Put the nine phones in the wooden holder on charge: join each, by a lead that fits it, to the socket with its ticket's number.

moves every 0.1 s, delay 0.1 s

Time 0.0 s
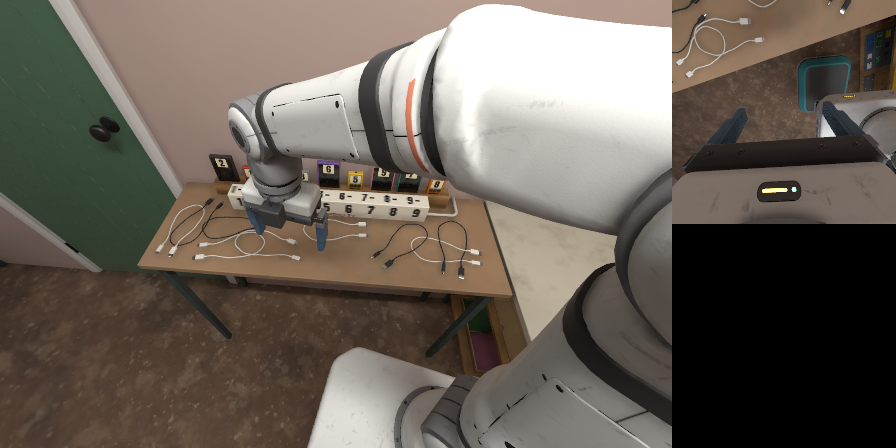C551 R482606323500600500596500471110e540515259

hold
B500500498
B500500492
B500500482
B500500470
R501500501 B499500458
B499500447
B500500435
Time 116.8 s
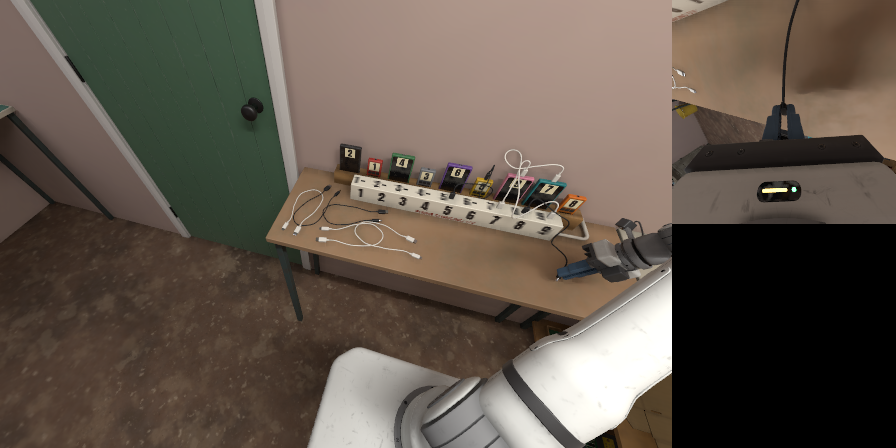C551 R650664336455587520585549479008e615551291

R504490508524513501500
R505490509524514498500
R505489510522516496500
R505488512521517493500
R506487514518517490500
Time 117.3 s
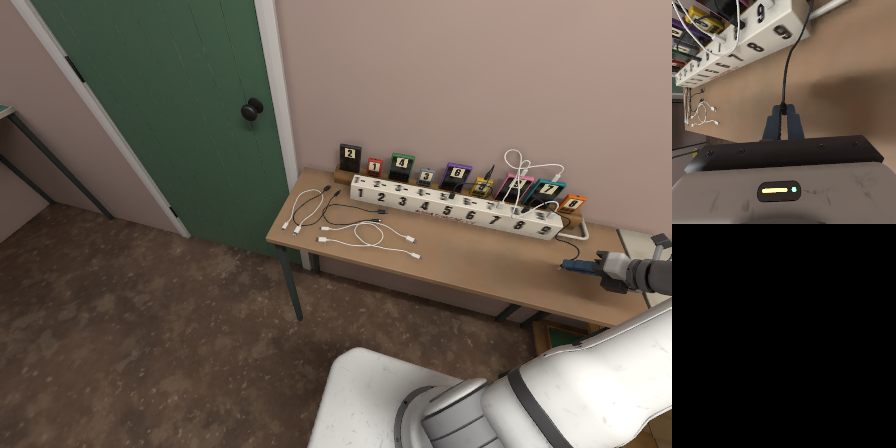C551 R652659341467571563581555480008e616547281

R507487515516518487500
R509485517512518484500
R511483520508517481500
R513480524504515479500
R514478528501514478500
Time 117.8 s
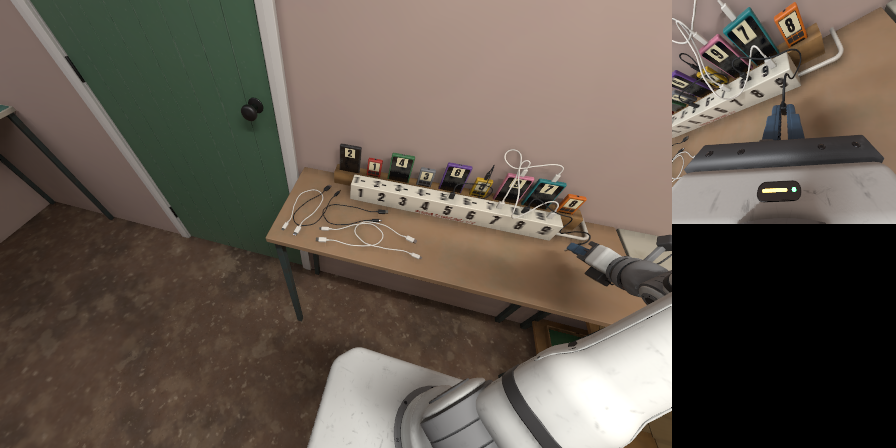C551 R656652350508557582586537466008e609539280

R516476534499510480500
R518474539498505483500
R521472541498500487500
R522473541499496491500
R523477542498492493500
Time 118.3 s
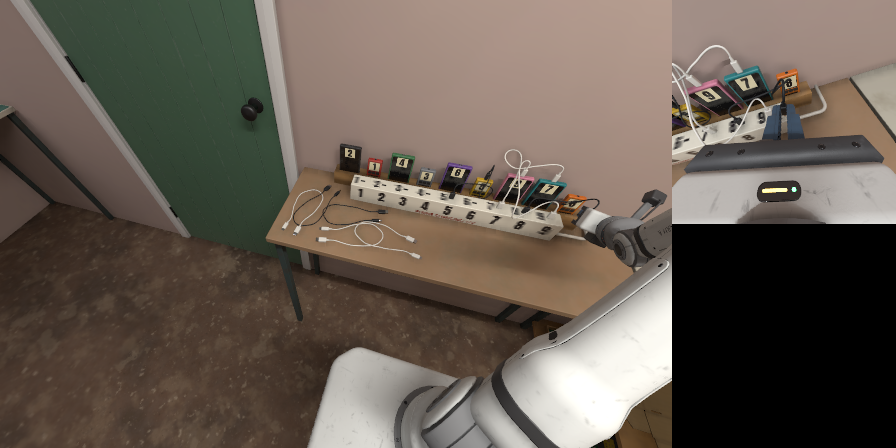C551 R666639368532553579590510457008e599535287

R523485543497490495500
R522498538495490496500
R519509530494492498500
R513513520495494499500
R507511511497497500500
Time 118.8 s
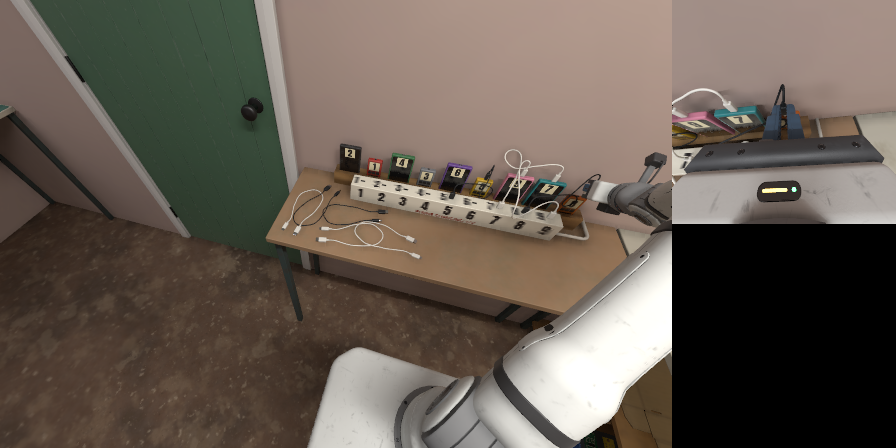C551 R676637387523557579596501471008e604544295

R503508505
R501505502
hold
R500500499
hold
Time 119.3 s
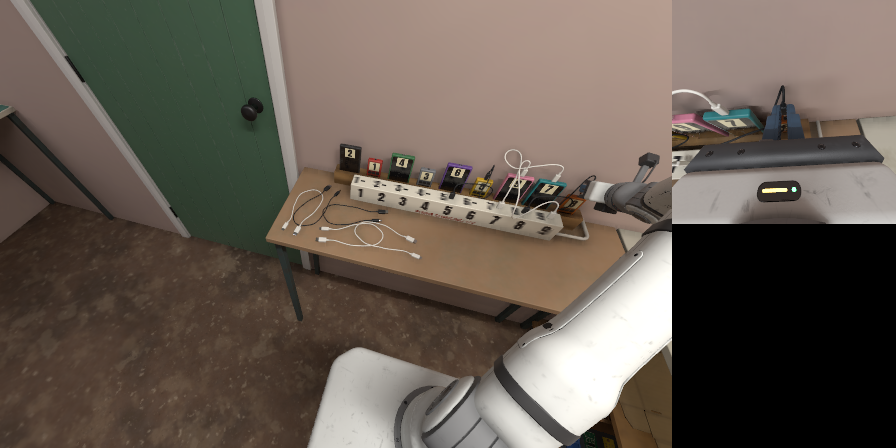C551 R678640389522558578596500473008e607548298

hold
R500503500
R500506499
R500507499
R500506499
R500506500
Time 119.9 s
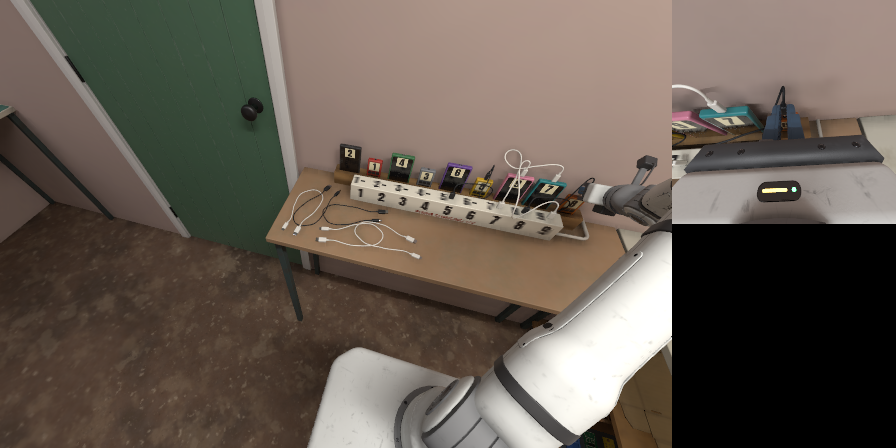C551 R678642389522558578596500473008e608549298

R500507500
R499509500
R499511500
R499512500499500500500
hold
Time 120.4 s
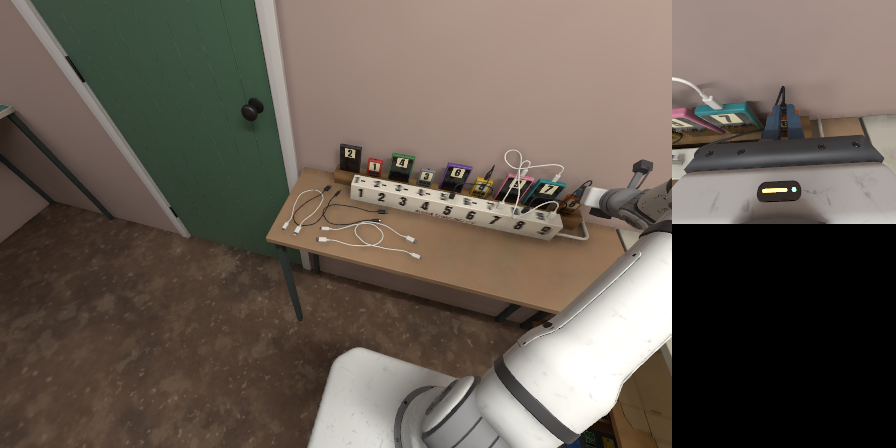C551 R678644389522557579596500473008e609550299

R499508500
R500507501
R500504500
R500500500
hold
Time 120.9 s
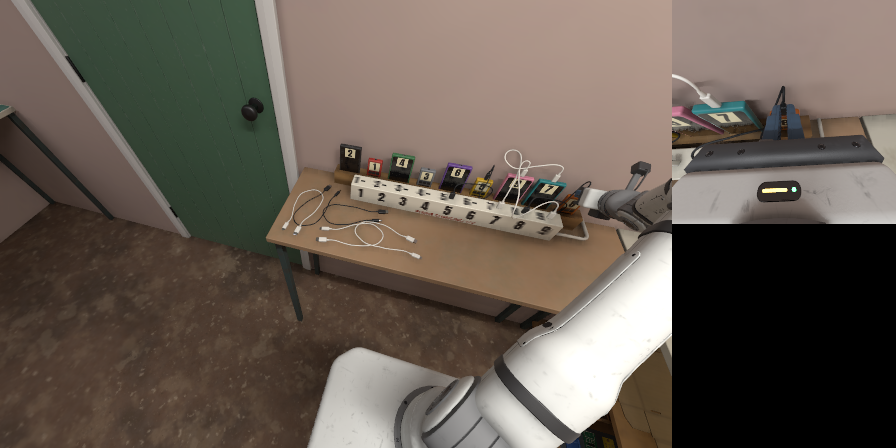C551 R678645389523557579596500473008e609551299

hold
hold
R500500500500500500510
hold
hold
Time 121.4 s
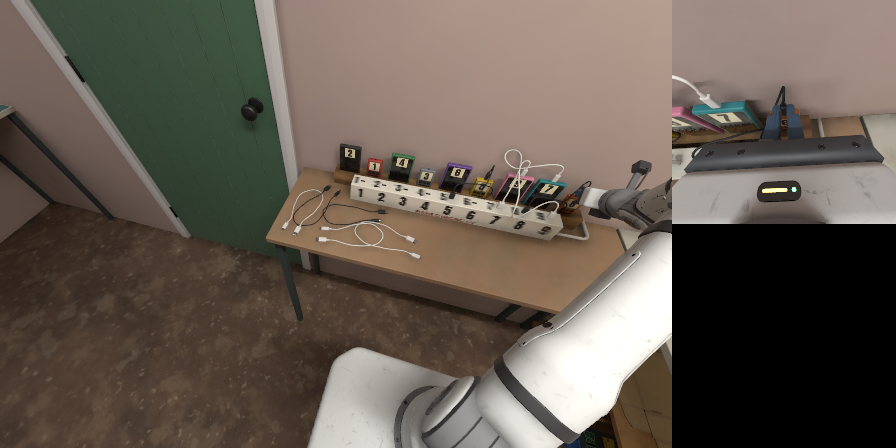C551 R678645389522558578596500473008e609550299

hold
hold
hold
R497492490
R494484479499500501500
R490478466498500502500
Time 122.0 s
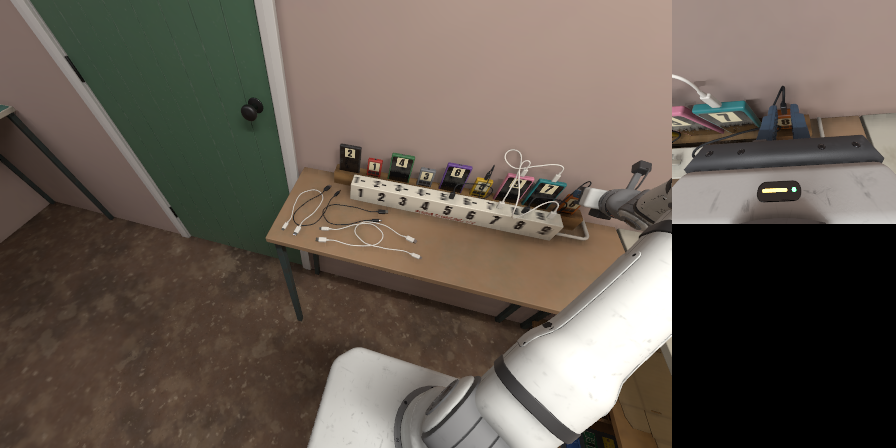C551 R677644388522558578596500473018e608549298

R487480459497499503500
R483485455496498505500
R477490456494496506511
R466496462492494507500
R456502471491491508500
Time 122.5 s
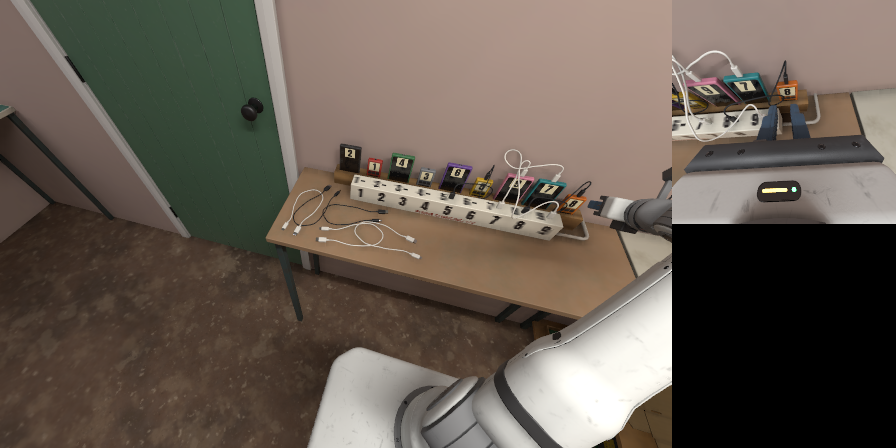C551 R670635368517564575597504475018e601536285

R448507483490488509500
R444510492488485509500
R444512498487483508500
R445512501486482506500
R446513501484482505500
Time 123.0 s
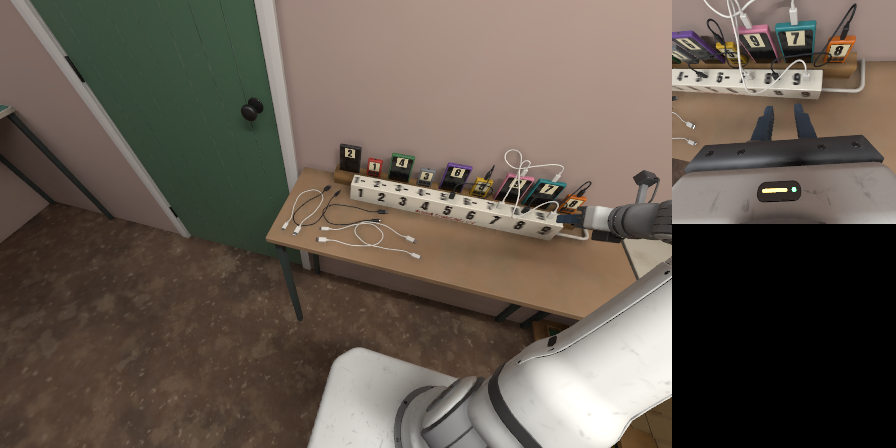C551 R644638359492577563599515494029e592530282

R445513501483482504500
R447513502482481502500
R451512503482481500500
R454511503483482498500
R456509502483482497500
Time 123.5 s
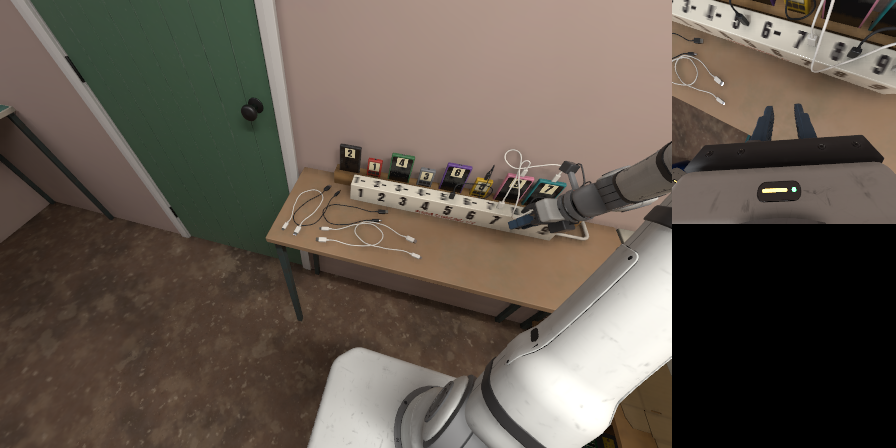C551 R617645360473591531595522521029e585530290

R457508501483482495500
R458509501484482493500
R458510502485483492500
R459510502486483491500
R460510502486482489500
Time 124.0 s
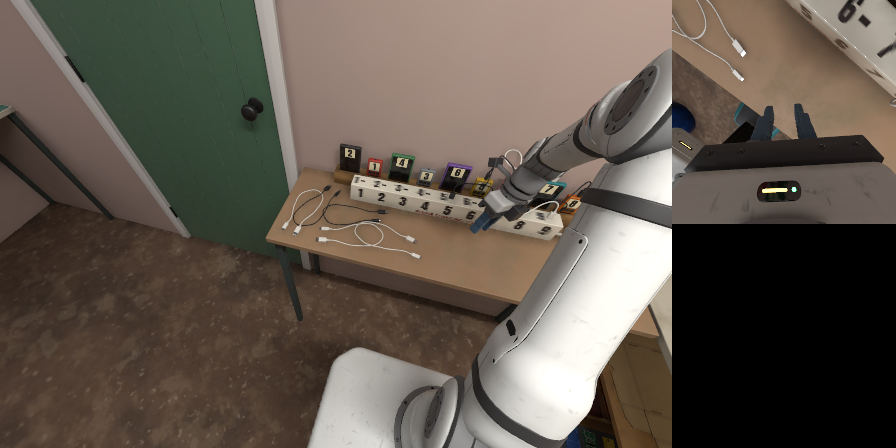C551 R595649361479598495587521544029e574532301

R460510501487482488500
R459509501489482488500
R459508501490482487500
R458509502491482486500
R458511506492482486500
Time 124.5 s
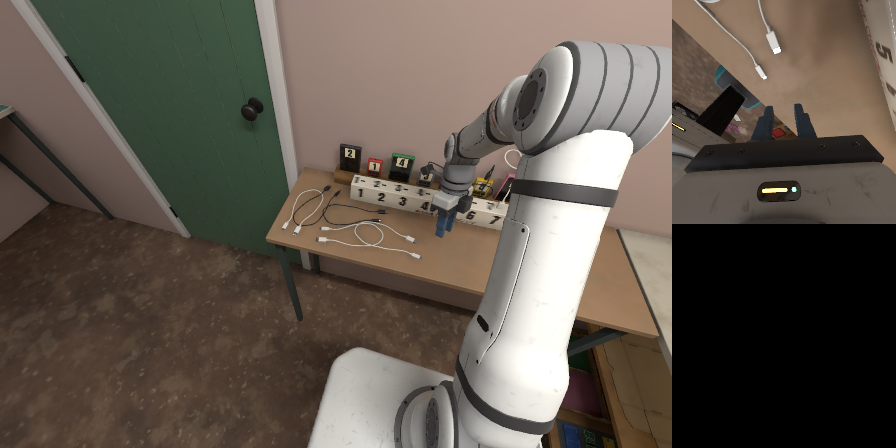C551 R574654362506595471574516566029e558535312

R459514510494482485500
R463517516496483485500
R474520522498486486500
R487520525500491488500
R497516521501495492500
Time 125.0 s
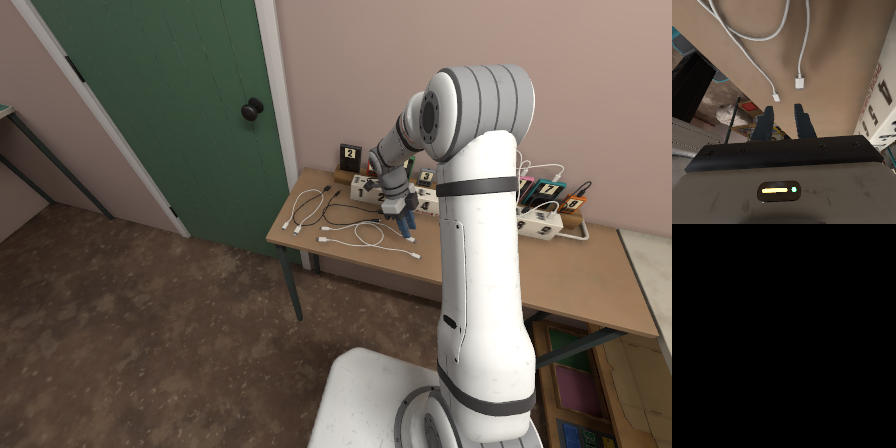C551 R555661369540586468554506584029e539545323

R501509513501497495500
R502504506
hold
hold
hold
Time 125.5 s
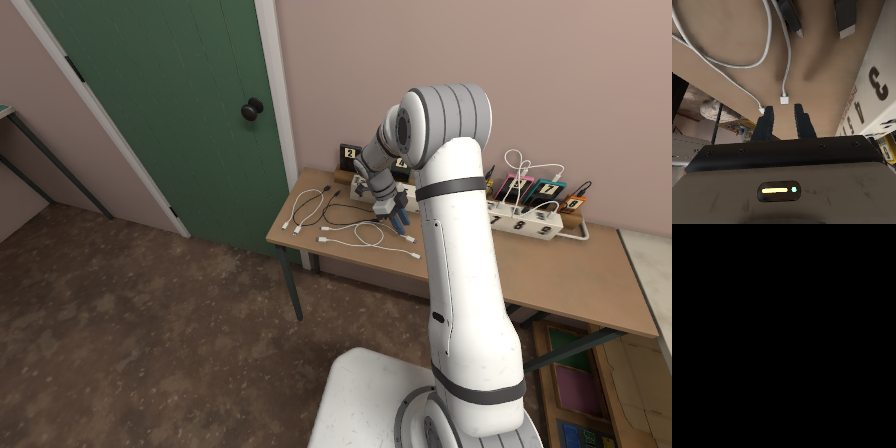C551 R554666376549583472550501587029e535552328

R511509496500503499500
R520518493500505499500
R517520494499504499500
R507515497
R500510499
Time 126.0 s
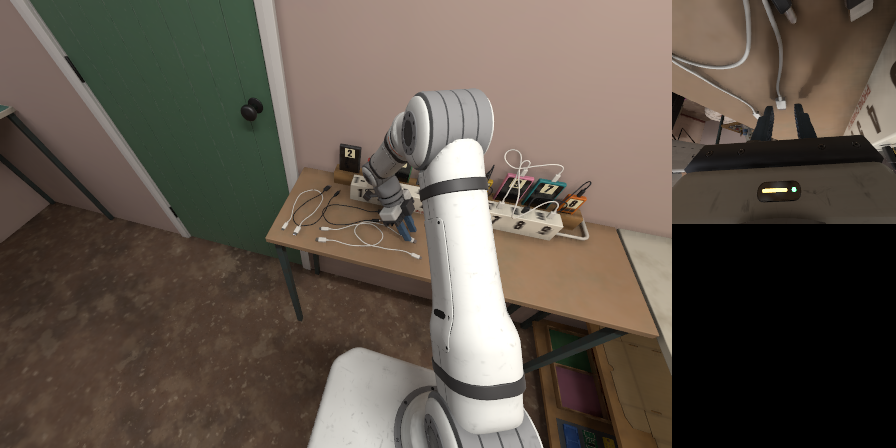C551 R560673373548582469554501584029e538555330

R500506500
hold
hold
R500500500500500500471
hold
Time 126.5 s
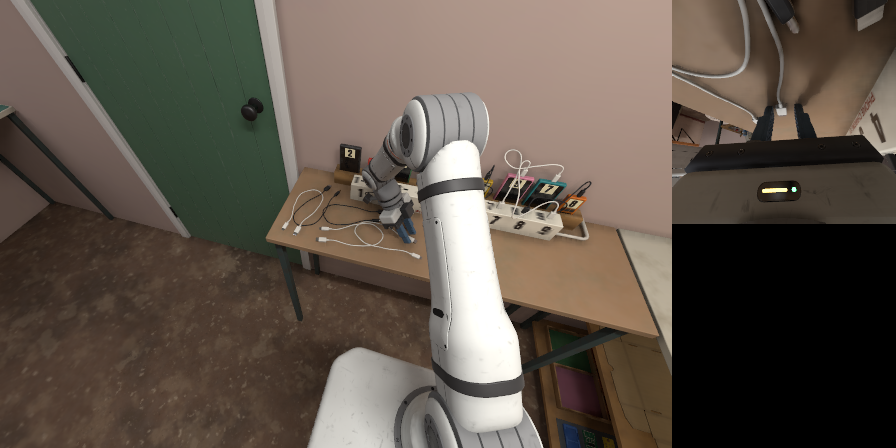C551 R560675374549582469554500584029e538556332

hold
hold
hold
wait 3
R501491499505502502500
R503481499509503504500
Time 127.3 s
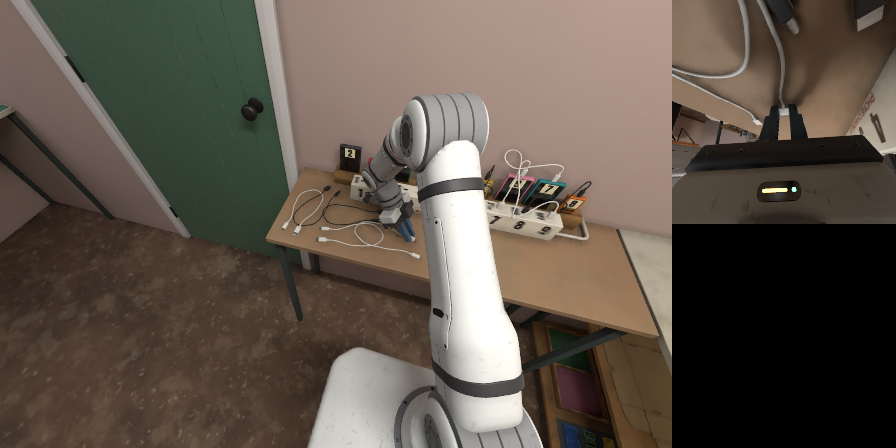C551 R560675374549582469554501584014e538556332

R508475500514506506500
R513476502516508507500
R516479503517510507500
R517482502517511507500
R517484502517511507500
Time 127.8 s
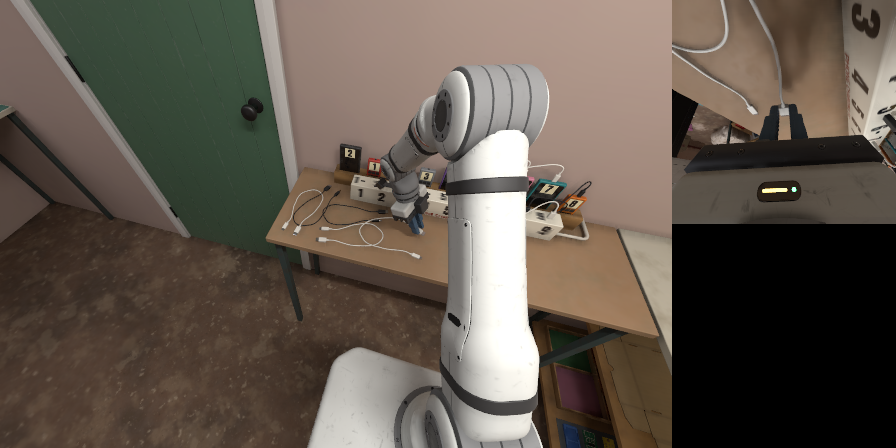C551 R565664374537592484564487576014e545542320

R518485502517511507500
R519486502517512507500
R520487502516512506500
R521489502516512506500
R521490502517512506500
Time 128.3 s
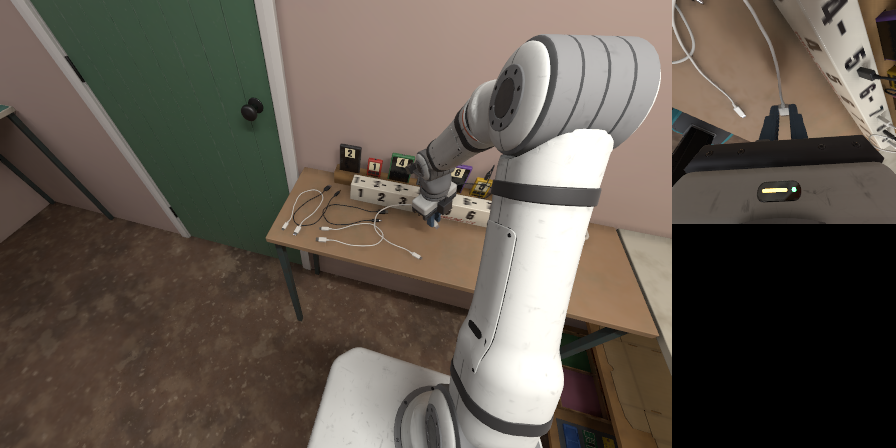C551 R574657375525597507580476555014e553532308

R520490502517512506500
R520489502516512506500
R520489503516512506500
R521489503516512506500
R521489503517512505500
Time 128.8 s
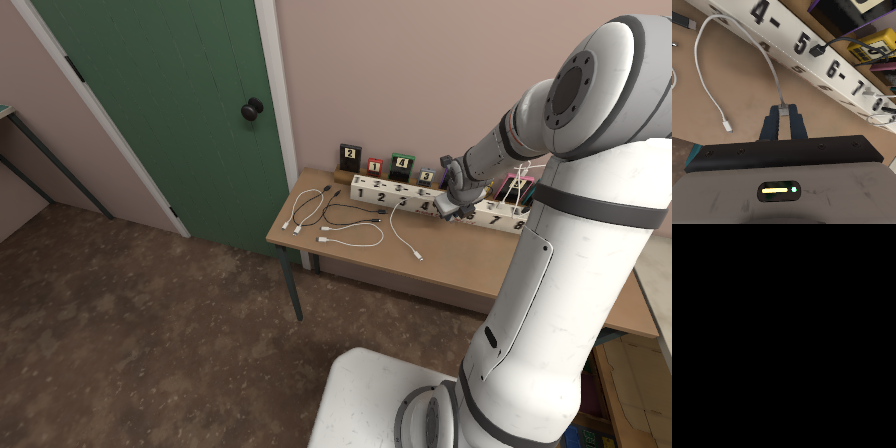C551 R585652376518594531592473528014e560527299

R522490504517512505500
R521491505517512506500
R522491507516512506500
R524491508517512505500
R525491510517512505500
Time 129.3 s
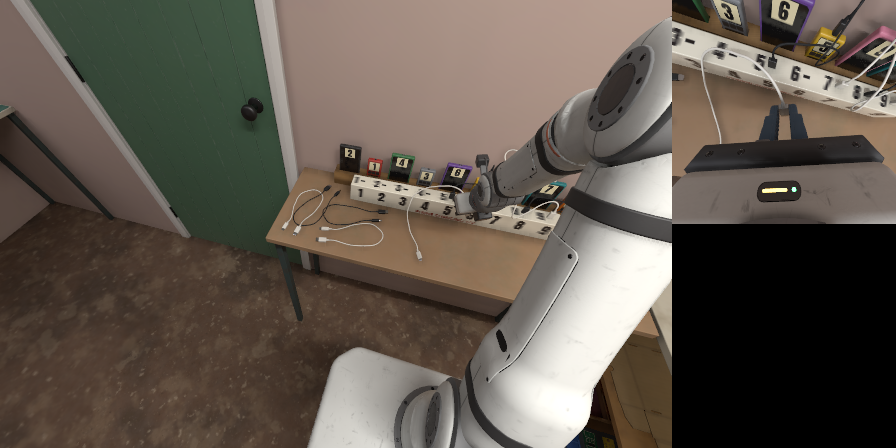C551 R596647378518583553598479500014e564525294

R524496516518511505500
R521501523518509506500
R516507527517508506500
R510511526514506505500
R505511520510504504500
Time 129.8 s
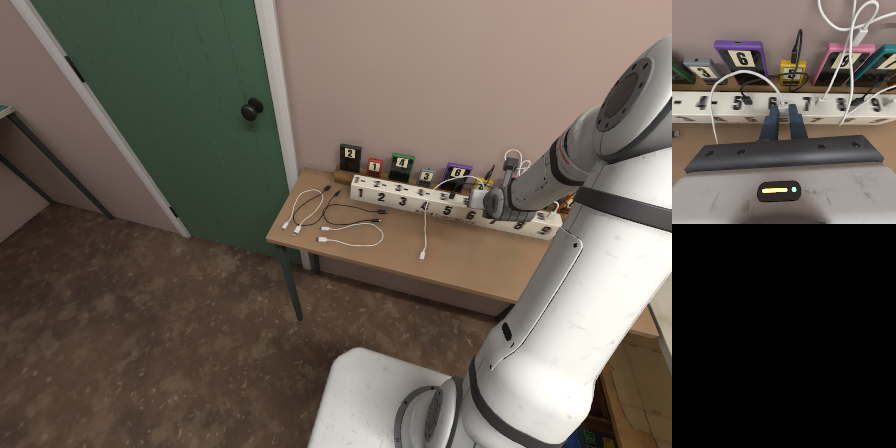C551 R607647387522565573597493477014e572530300

R503510512506502503500
R502507505
R501505502
hold
R500501500500500500500
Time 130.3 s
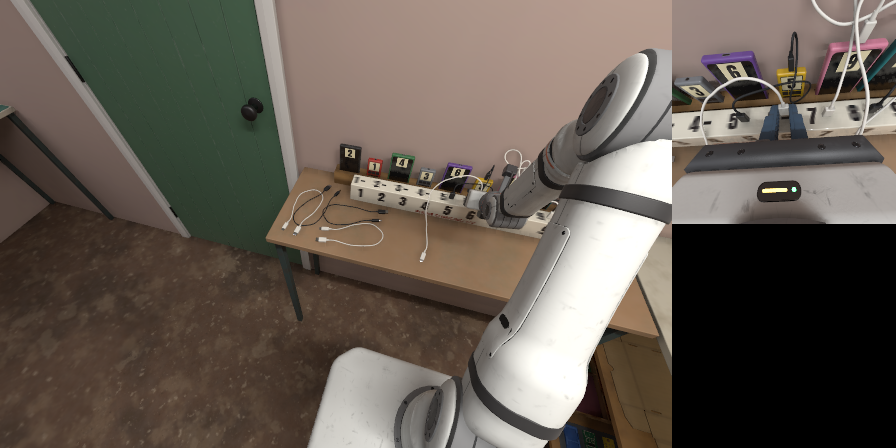C551 R609651393522559578596500473014e575536307

hold
hold
R500503499
R499505499
R499507500
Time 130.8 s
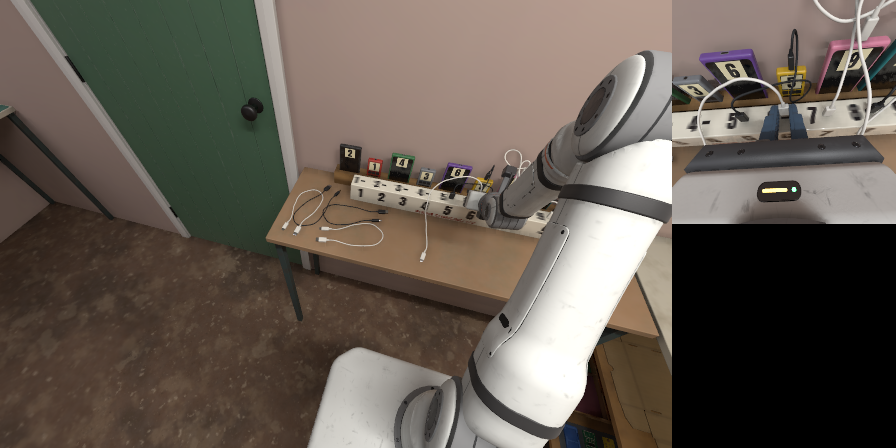C551 R609652393522559578596500473014e576536307

R500506501
R500505501
R501506500
R501509500
R501511500
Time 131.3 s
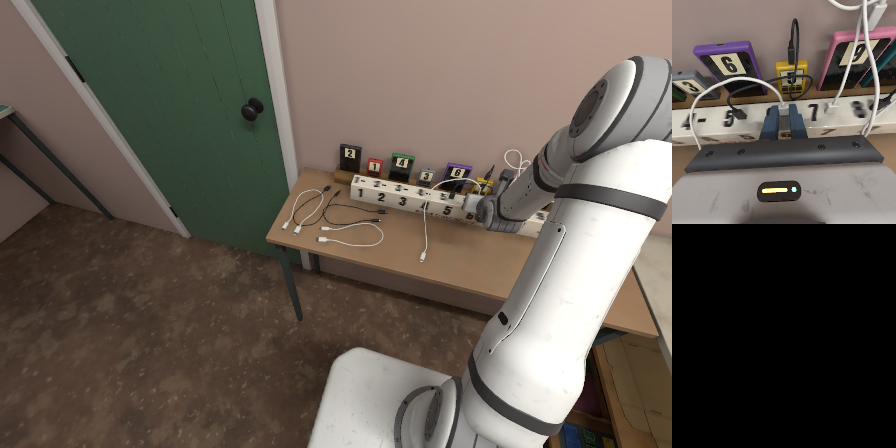C551 R609655394522558578596500473014e576538310

R501511500
R500508500
hold
hold
R500503500
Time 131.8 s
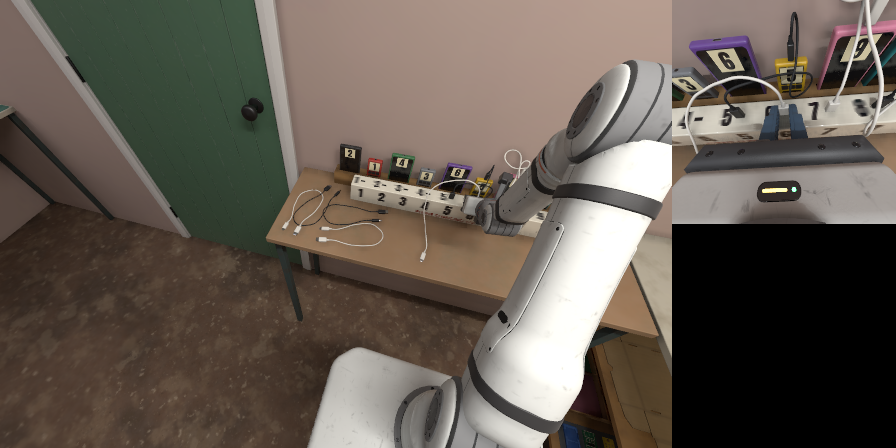C551 R609656394522557579596500473014e577539311

R500500500
R500499500
hold
hold
R500499500500500500514
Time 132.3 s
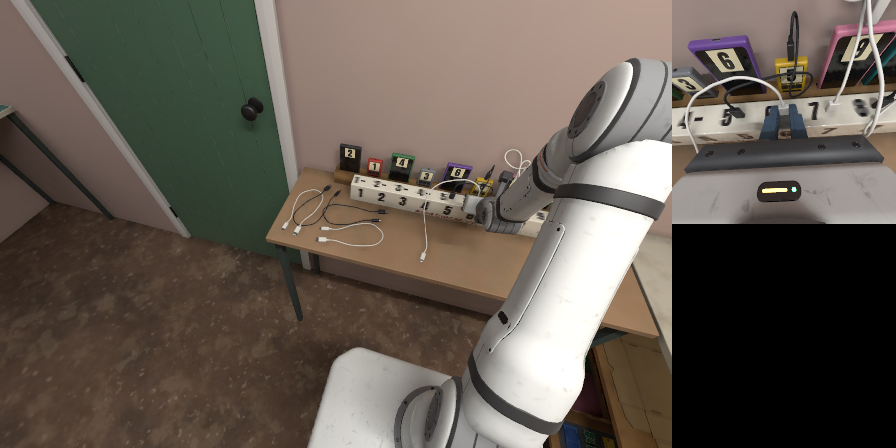C551 R609656393522559578596500473014e577539310

R500499500500500500510
hold
hold
hold
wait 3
R497492490
